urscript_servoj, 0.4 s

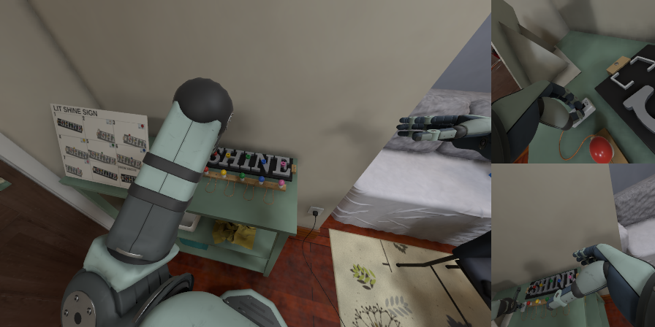R joints 146 61 68 109 35 -24 27, 488 -125 385, -1 95 -31, 96 -8 -26, 81, tips 13 -10 103, 18 89 104, 3 90 105, -11 90 102. L joints 131 -5 -26 111 16 -14 91, 445 455 32, 19 5 -98, 25 -97 0, 7, tips 13 -31 102, 19 -43 102, 4 -58 106, -8 -34 51. Torso joints 684. Base. Camera 126 35 558, 62 31 -72, 44 -90 0
servoj([2.5522, 1.0731, 1.1791, 1.9100, 0.6088, -0.4188, 0.4736]) # right
rq_move(0) # right
set_thumb([0.013, -0.010, 0.103]) # right
set_index([0.018, 0.089, 0.104]) # right
set_middle([0.003, 0.090, 0.105]) # right
set_ring([-0.011, 0.090, 0.102]) # right
servoj([2.2878, -0.0809, -0.4568, 1.9360, 0.2723, -0.2453, 1.5813]) # left
rq_move(233) # left
set_thumb([0.013, -0.031, 0.102]) # left
set_index([0.019, -0.043, 0.102]) # left
set_middle([0.004, -0.058, 0.106]) # left
set_ring([-0.008, -0.034, 0.051]) # left
set_torso([0.684])
set_base([0.000, 0.000, 0.0000])

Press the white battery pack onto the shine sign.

servoj([2.5514, 1.0717, 1.1789, 1.9085, 0.6082, -0.4189, 0.4734]) # right
servoj([2.2071, -0.0917, -0.4748, 1.6737, 0.3210, -0.4105, 1.5526]) # left
rq_move(255) # left
set_thumb([0.015, -0.046, 0.096]) # left
set_index([0.018, -0.044, 0.102]) # left
set_middle([0.005, -0.044, 0.100]) # left
set_ring([-0.008, -0.034, 0.048]) # left
set_base([0.000, 0.000, -0.0003])
